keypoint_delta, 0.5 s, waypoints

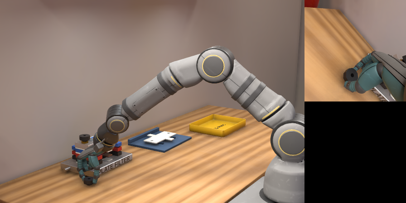R -186 522 1292, 3 100 -5, -83 5 55, 17, tips 13 18 104, 13 58 105, 5 38 53. Base. Camera 1337, 0 22 98, 100 0 0

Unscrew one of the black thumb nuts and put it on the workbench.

R500500500487501509511500493t500501500i500500501m500500500 B500500500
